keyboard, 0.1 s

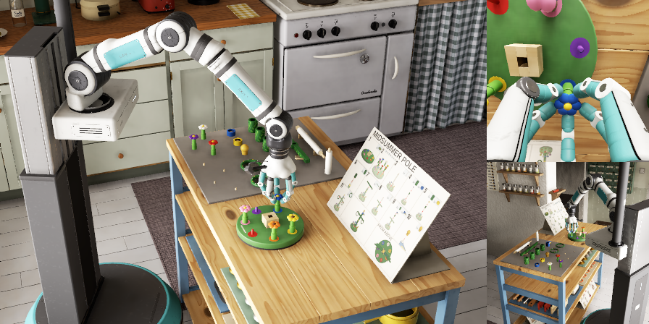R 100 1194 1842, 0 100 0, 54 0 84, 32, tips 0 -24 146, 23 -7 146, 14 19 146, -14 19 146, -22 -8 146. Base. Camera 2073, 0 50 86, 100 1 0

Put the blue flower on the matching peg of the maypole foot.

> r1 z2 thumb 0 -1 0 index 2 -1 0 ring -1 1 0 little -3 -1 0
